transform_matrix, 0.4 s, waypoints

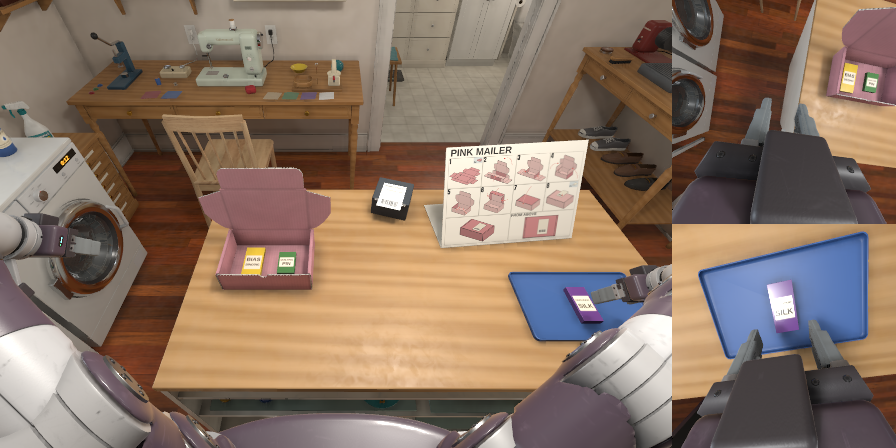R 418 -652 973, 34 0 -94, -1 -100 0, 68. L 425 498 1149, 53 0 -85, 0 -100 0, 36. Base. Head 0 47. Camera 21 -1 1653, 68 0 -73, 0 -100 0
right matrix: 0.940 -0.006 0.341 0.418 -0.006 -1.000 -0.003 -0.652 0.341 0.001 -0.940 0.973; gripper: 0.068
left matrix: 0.845 0.003 0.535 0.425 0.002 -1.000 0.002 0.498 0.535 -0.001 -0.845 1.149; gripper: 0.036
base: 0.000 0.000 0.000
head: -0.001 0.821

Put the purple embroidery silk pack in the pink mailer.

right matrix: 0.940 0.002 0.340 0.450 0.003 -1.000 0.000 -0.652 0.340 0.001 -0.940 0.885
left matrix: 0.845 0.003 0.535 0.425 0.002 -1.000 0.002 0.498 0.535 0.000 -0.845 1.149
head: 0.001 0.821
